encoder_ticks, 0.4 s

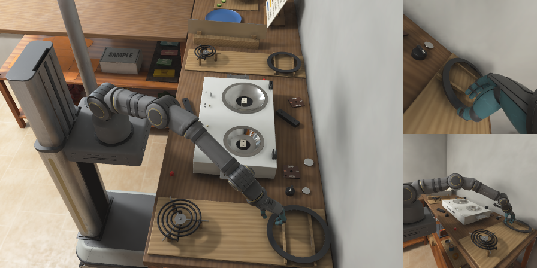R joints 23 67 -18 46 41 34 -36, 649 -297 59, 4 -1 -100, 96 -27 4, 30, tips 13 18 104, 17 60 105, 3 61 106. Torso joints 568. Base. Camera 485 -921 1140, -7 67 -74, 100 9 0
2310,2807,1849,2572,2511,2436,1637,30,13,18,104,17,60,105,3,61,106,568,0,0,2048

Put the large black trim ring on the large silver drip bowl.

2318,2845,1866,2561,2517,2406,1622,30,13,18,104,17,60,105,3,60,105,568,0,0,2048
